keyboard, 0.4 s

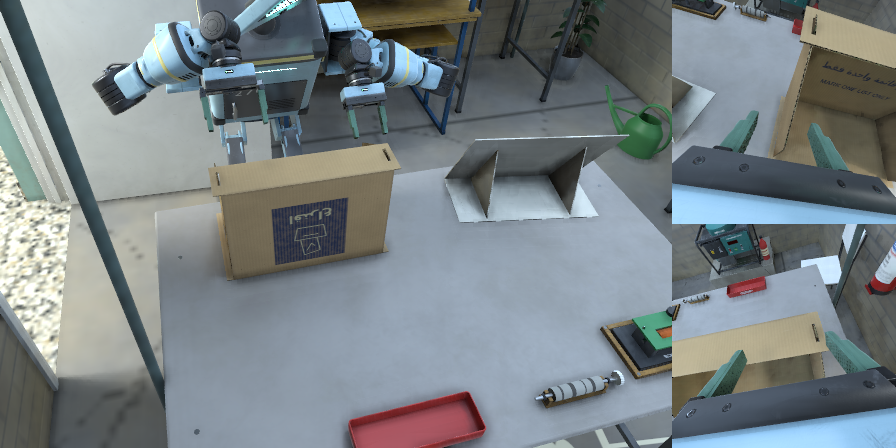R -193 714 1014, 21 67 -71, -96 0 -28, 110. L 120 860 1195, 22 65 -73, -96 0 -29, 69. Base. Camera 1108, 2 71 70, 100 -3 0

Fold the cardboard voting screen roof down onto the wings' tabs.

R> a14 r3 L> d28 r52 w3 k2 l1 z40
